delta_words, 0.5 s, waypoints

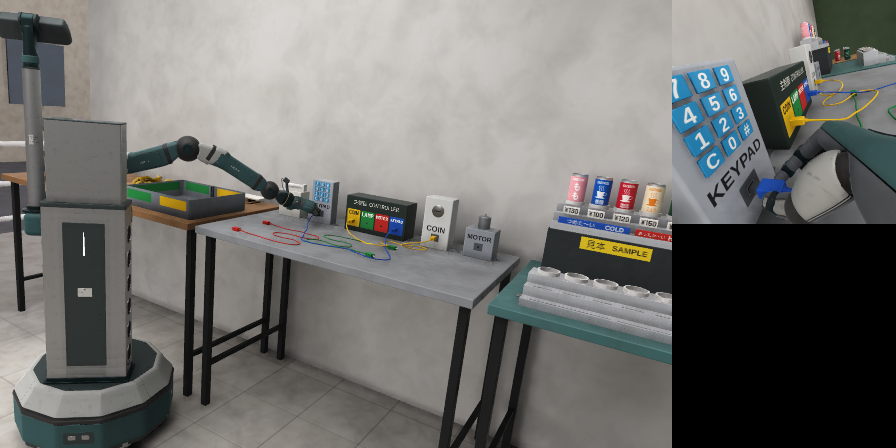R -49 444 2134, 45 55 70, 85 -2 -53, 5, tips 17 33 124, 15 61 125, 7 45 63. Base. Camera 1293, 2 22 98, 100 -9 0

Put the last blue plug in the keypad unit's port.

R right 4 away 6 tipaway 0 close 5t502517494i503483493m500500500 B500500500
